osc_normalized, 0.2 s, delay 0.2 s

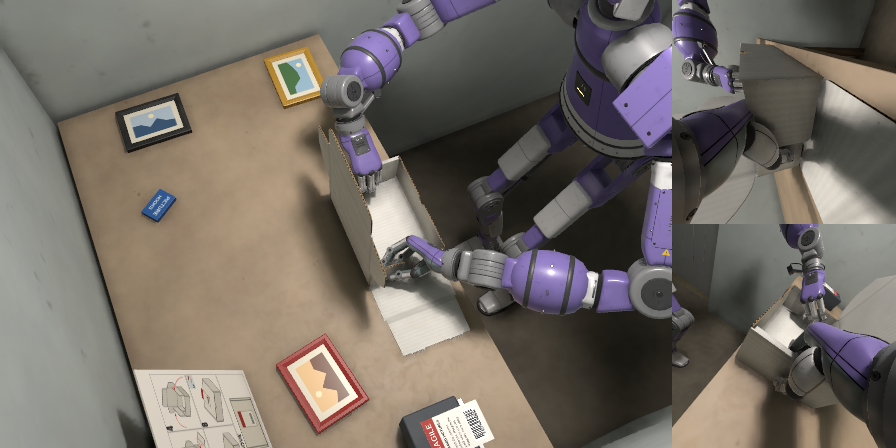R 472 -99 836, 0 3 -100, 0 100 3, 14, tips 16 33 122, 21 62 124, 4 62 123, -12 62 120. L 522 128 833, 80 -7 -59, 9 100 1, 0, tips 15 -37 124, 21 -49 125, 4 -50 125, -13 -49 121. Base. Camera 835 549 2092, -18 -41 -90, -91 41 0

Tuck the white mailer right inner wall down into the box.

[-0.033, -0.028, 0.151, -0.015, -0.001, -0.159, 0.43, 0.000, 0.000, 0.000, 0.000, 0.000, 0.000, 0.000, 0.000, 0.000, 0.000, 0.000, 0.000, 0.000, 0.000, 0.000, 0.000, 0.000, 0.000, 1.00, 0.000, 0.000, 0.000, 0.000, 0.000, 0.000, 0.000, 0.000, 0.000, 0.000, 0.000, 0.000, 0.000, 0.000, 0.000]
